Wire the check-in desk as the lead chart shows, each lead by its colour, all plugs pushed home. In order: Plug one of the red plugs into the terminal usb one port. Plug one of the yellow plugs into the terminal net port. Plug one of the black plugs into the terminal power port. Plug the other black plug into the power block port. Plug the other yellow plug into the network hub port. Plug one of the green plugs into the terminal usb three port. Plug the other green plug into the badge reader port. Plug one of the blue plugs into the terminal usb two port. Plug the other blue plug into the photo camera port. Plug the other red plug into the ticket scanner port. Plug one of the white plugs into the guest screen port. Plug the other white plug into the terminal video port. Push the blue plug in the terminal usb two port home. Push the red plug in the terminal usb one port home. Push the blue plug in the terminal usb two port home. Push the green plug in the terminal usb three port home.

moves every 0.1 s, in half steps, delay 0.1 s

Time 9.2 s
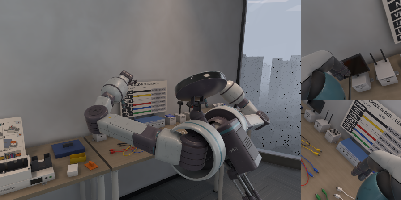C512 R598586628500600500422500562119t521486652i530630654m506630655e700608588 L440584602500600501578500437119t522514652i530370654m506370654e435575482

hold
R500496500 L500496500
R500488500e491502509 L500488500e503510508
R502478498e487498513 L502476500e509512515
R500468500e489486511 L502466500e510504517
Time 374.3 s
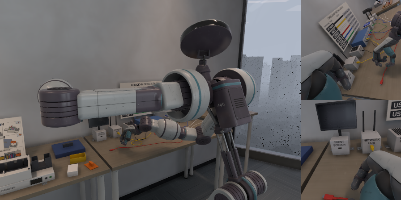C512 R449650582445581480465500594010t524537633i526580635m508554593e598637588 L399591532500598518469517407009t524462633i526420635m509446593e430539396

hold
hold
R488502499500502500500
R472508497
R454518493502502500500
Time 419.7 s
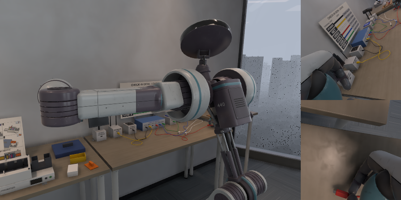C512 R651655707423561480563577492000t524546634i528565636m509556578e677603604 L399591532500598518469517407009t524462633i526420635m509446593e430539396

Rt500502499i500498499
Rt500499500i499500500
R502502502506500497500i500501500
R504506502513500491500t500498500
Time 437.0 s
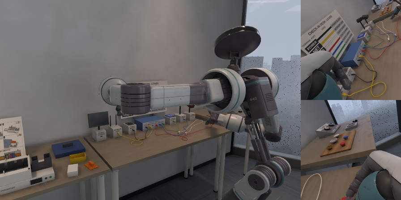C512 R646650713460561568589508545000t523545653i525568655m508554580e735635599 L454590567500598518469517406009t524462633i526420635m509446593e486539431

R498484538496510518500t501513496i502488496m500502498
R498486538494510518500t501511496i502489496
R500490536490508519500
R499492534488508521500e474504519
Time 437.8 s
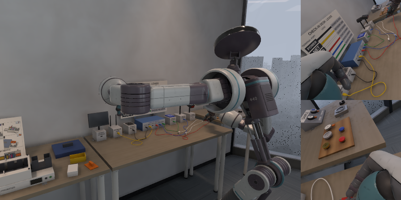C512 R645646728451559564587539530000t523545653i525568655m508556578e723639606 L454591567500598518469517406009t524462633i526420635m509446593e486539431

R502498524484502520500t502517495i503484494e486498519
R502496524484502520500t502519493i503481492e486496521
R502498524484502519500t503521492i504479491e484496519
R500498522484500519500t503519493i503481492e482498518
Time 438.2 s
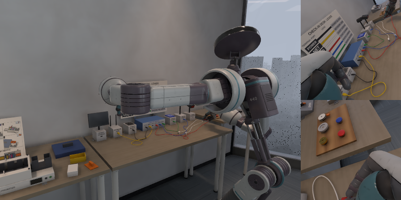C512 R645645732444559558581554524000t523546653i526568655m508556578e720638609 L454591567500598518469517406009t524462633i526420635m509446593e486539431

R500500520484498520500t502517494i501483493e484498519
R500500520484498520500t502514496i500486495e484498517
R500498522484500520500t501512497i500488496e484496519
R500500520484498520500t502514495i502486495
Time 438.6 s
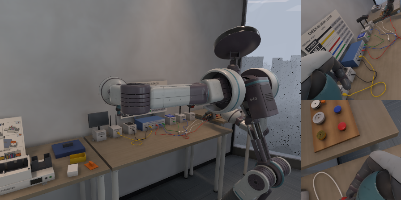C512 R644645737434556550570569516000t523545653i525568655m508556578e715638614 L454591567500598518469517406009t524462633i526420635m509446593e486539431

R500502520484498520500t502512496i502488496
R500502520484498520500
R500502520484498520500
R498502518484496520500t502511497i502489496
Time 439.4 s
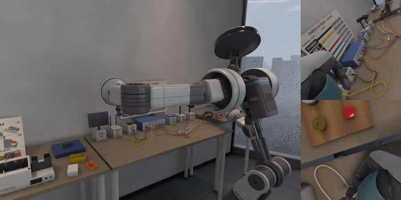C512 R643645745416542535544590500000t523545654i525568655m508556578e707636622 L454591567500598518469517406009t524462633i526420635m509446593e486539431

R496506520486496521500t502513496i501489496
R496506520486496521500t502511497i502490497
R494508520486496523500t502513496i502487496
R492508519486496523500t503515495i503484494
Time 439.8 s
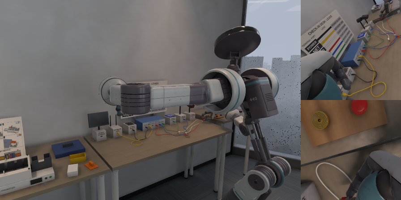C512 R641646749409531528529595490000t523545653i525568655m508556578e702634627 L454591567500598518469517406009t524462633i526420635m509446593e486539431

R492508519488496519500t503518494i503482493
R492508519490498517500t503516495i503484494
R488512519493498513500t503518494i503483493
R486512521495500508500t502516495i502485495
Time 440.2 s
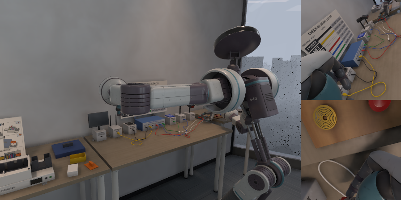C512 R639648753405520524517597483000t524545653i525568655m508556578e697631632 L454591567500598518469517406009t524462633i526420635m509446593e486539431

R488510519498500502500t502514495i501487495
R491508513t502511497i501490497
hold
Ri502490496
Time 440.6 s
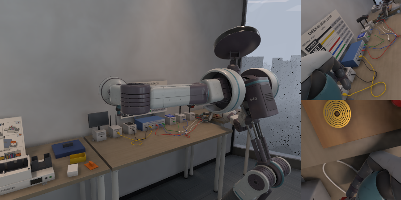C512 R637650756405520523516597482000t524545653i525568655m508556578e695630634 L454591567500598518469517406009t524462633i526420635m509446593e486539431

R500498500i502489496
hold
hold
R497500508500502500500
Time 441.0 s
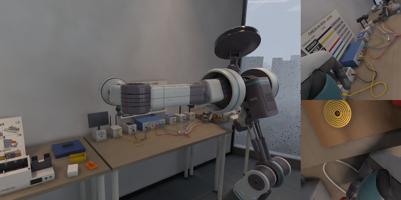C512 R637650756405520524516597482000t524545654i525568655m508556578e694630634 L454591567500598518469517406009t524462633i526420635m509446593e486539431

R494498516
R491496525500502500500
R491494529502504498500
R491496527
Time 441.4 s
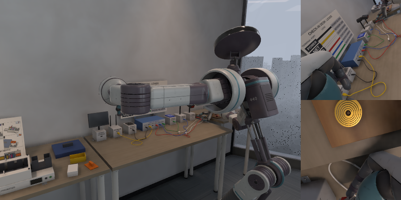C512 R635649761405520526516597483000t524545654i525568655m508556578e692627638 L454591567500598518469517406009t524462633i526420635m509446593e486539431

R494496521t502513496i502487496
R499498512t502516495i502485494
R502500504t503518494i503482493
Rt503520493i504480492
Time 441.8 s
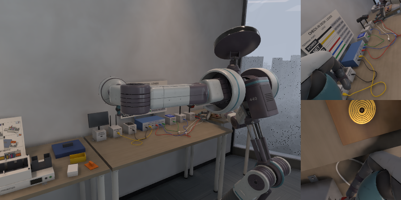C512 R634648764406520527516597483000t524545654i525568655m508556578e691625640 L453591567500598518469517406009t524462633i526420635m509446593e486539431

Rt503523492i504479491
Rt503524491i503477490
Rt503523491i502477490
Ri499476489
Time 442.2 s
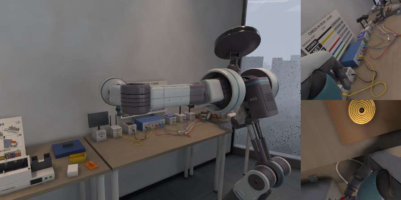C512 R634648764406520527516597483000t524547653i534566655m508556578e691625639 L454591567500598518469517406009t524462633i526420635m509446593e486539431

Rt507521492i493478489
Rt503516494i495486493
Ri498484492
hold
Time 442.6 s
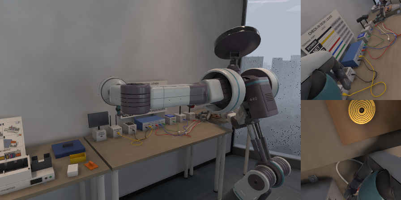C512 R634648764406520527516597483000t518554650i531561653m508556578e691625639 L454591567500598518469517406009t524462633i526420635m509446593e486539431

hold
Ri496487494
Rt506508497i496491496m500500499
Rt504501500i495499500m500501497
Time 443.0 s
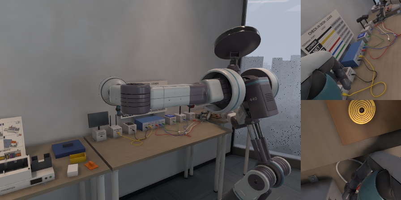C512 R634648764406520527516597483000t517560649i532556651m508556578e691625639 L454591567500598518469517406009t524462633i526420635m509446593e486539431

R502502500t504494502i495505502
R500504502t506491503i498507502m501500500
R498504502t506492503i499506503m500498504
Ri500506503m500498506
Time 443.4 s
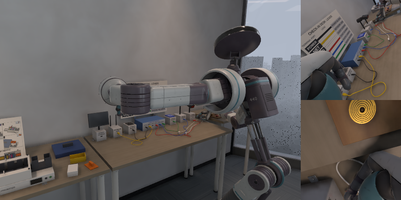C512 R634649764406521527516597483000t513556649i528558652m509557576e690625640 L454591567500598518469517406009t524462633i526420635m509446593e486539431

Rt506493502m500499506
R498498496500500500500t506492502i501507502m500499505
R491492485502500498500t505487502i501513503m500499506
R486486477507496491500t504483503i500518503m500500507
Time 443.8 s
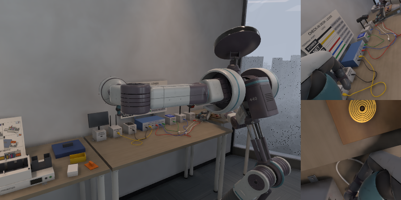C512 R633648763406521527517597483000t515551650i528561654m509555584e690626639 L454591567500598518469517406009t524462633i526420635m509446593e486539431

R484484474516490480500t502486501i499519502m500501508
R486484477523486468500t501491501i497520502m500500506
R488488481528482463500t501497501i497512500
R492488483530482459500t502500501i499502499
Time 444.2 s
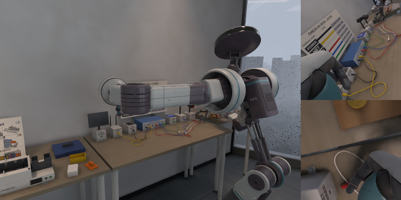C512 R630646758409534524535594498012t518536652i527581657m509554592e693628636 L454591567500598518469517406009t524462633i526420635m509446593e486539431

R494490483532482459500i499497498
R494492483532482461500i499497498
R496494483530482461500t501501500i498499499
R496492483530484459500
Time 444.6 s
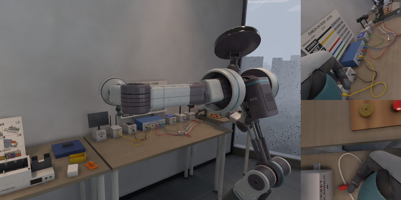C512 R629645754420555523560576525011t520536653i525580655m509554593e700628634 L454591567500598518469517406009t524462633i526420635m509446593e486539431

R498496484530484459500
R498498484530482459500t501501501i499499500e541490494
R502500484532482459500e543488492
R504504482532482461500e539492490
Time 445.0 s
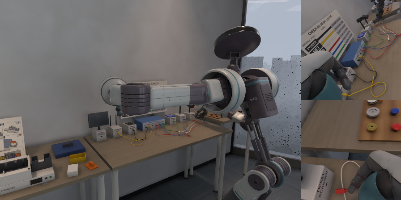C512 R630644751437572529575546549010t521537653i524579655m509554593e708627633 L454591567500598518469517406009t524462633i526420635m509446593e486539431

R504508482530482461500e537494490
R502512484528484463500e531494491
R497514492523488470500e521496492
R496516498518490480500
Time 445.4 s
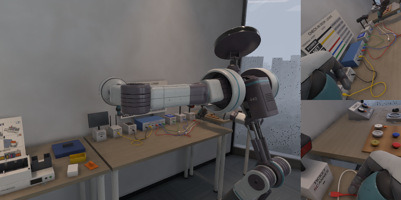C512 R631647748456581540575508565009t521537654i523579655m509554593e717625631 L454591567500598518469517406009t524462633i526420635m509446593e486539431

R496518502511494487500
R498512504505498492500
R498504504
hold
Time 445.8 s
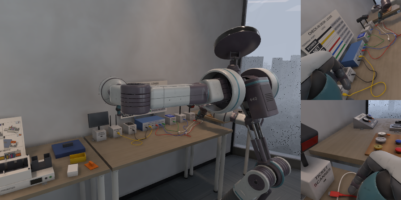C512 R631649748461581543574499568009t521537654i523579655m509554593e717625630 L454591567500598518469517406009t524462633i526420635m509446593e486539431

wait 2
Rt501499500i500502500
Rt500489502i499513502
Rt500472503i498531502
Rt500458500i499541499
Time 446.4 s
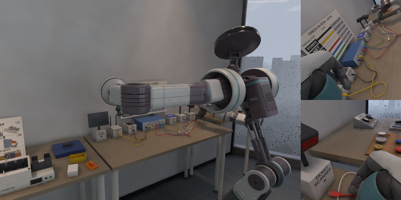C512 R630649748461581543574500568019t521532655i523587657m509554593e717625631 L454591567500598518469517406009t524462633i526420635m509446593e486539431

Rt501460496i500533496
Ri500521495
Rt500488497
hold
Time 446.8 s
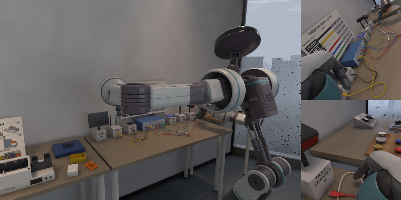C512 R630649748461581543574500568082t522489653i522627653m509554593e717625631 L454591567500598518469517406009t524462633i526420635m509446593e486539431

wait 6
Rt500505501i500495501
R500502502t500508501i500489502
R499502506502500502500t500511501i500487502
R499502508t500511500i500487501
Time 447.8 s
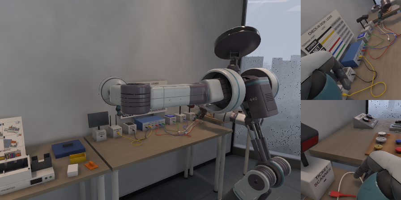C512 R630649749461581543574500568075t522493653i522621654m509554593e716625630 L454591567500598518469517406009t524462633i526420635m509446593e486539431

R501502506t500511500i500488500
R501502506t500511500i500489500
R499502506502500500500t500510500i500489494
R499502506502500502500t500510497i501490489
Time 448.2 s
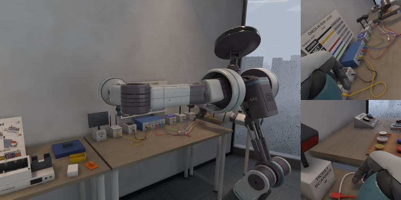C512 R630650750460580544574500568054t522506653i522606654m509554593e716625631 L454591567500598518469517406009t524462633i526420635m509446593e486539431

R499502506t501511490i502490484
R499500508t502511483i503491486
R499500508502500500500t502509483i502491491
R499502508t501507489i502491497
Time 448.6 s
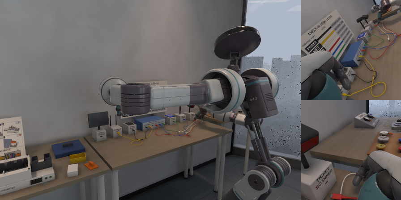C512 R630650752459580544574500568034t523519644i524593638m509554593e715625631 L454591567500598518469517406009t524462633i526420635m509446593e486539431

R499502506502500502500t500508496i501490500
R501502506t500509499i501495500
R501502506t500508500i500495500
R499502508
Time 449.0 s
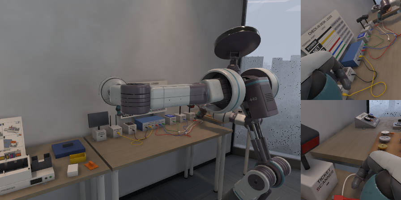C512 R630651753458579545574500568019t524529634i526582636m509554593e715625631 L454591567500598518469517406009t524462633i526420635m509446593e486539431

R499502508502500502500t500501500i500498500
R499502506t500501500
R499502506t500501500
R499502506502502500500
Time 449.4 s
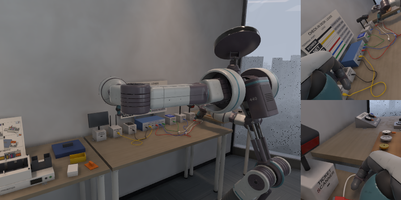C512 R630651755458578546574500568013t524534634i526580635m509554593e714626631 L454591567500598518469517406009t524462633i526420635m509446593e486539431

R499502506t501502499i501497499m500500499
R499504506t500501500i500499500m499500500
R499504508t500502499i500498499
R499504506t500501500i500501500
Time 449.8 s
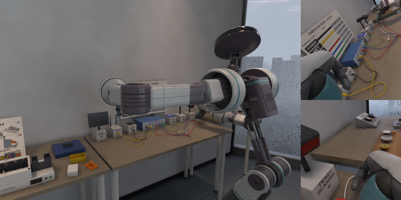C512 R630651756458578547574500567010t524536633i526578635m509554593e713626631 L454591567500598518469517406009t524462633i526420635m509446593e486539431

R497504506t500501500
R497506506m501500500
R498506504
R500506504
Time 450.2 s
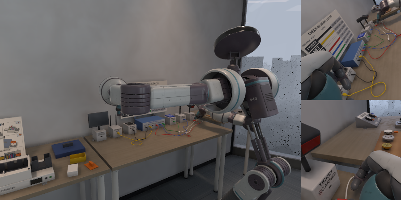C512 R629653758458578547574500567010t524537633i526579635m508554593e712626632 L454591567500598518469517406009t524462633i526420635m509446593e486539431

R500506502
R498504502
hold
R500502500
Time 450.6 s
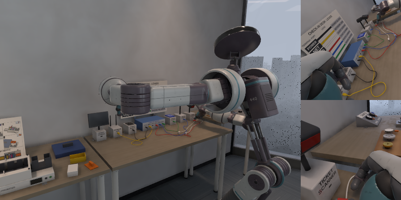C512 R629654758458578547574500567010t524537633i526579635m509554593e711626632 L454591567500598518469517406009t524462633i526420635m509446593e486539431

hold
hold
hold
R498510504e502496502
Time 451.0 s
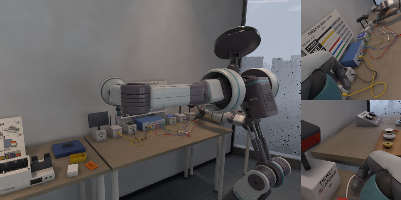C512 R629654758458578547574500567010t524537633i526579635m509554593e711626632 L454591567500598518469517406009t524462633i526420635m509446593e486539431

R497520506
R498522504
R498518502
R498510502
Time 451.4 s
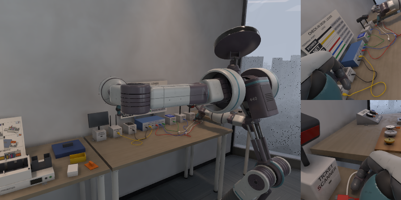C512 R628658759458578547574500567010t524537633i526579635m509554593e710627632 L454591567500598518469517406009t524462633i526420635m509446593e486539431

hold
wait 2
R500502500
R500504500
R500506500
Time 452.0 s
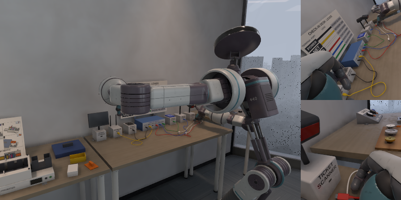C512 R628659759458578547574500567010t524537633i526579635m509554593e710627632 L454591567500598518469517406009t524462633i526420635m509446593e486539431

R500508500
R500508500
R500506500
R500506500
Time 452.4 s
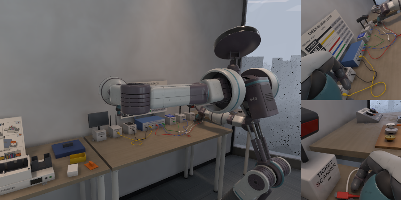C512 R628660759458578547574500567010t524537633i526579635m509554593e710627631 L454591567500598518469517406009t524462633i526420635m509446593e486539431

R500508500
R500508500
R500506500
R500506500
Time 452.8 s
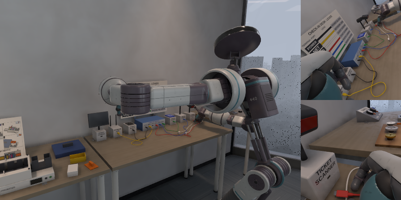C512 R628662759458578547574500567010t524537633i526579635m509554593e709628631 L454591567500598518469517406009t524462633i526420635m509446593e486539431

R500510500
R500500500
R500498500500500500500t499500501
hold
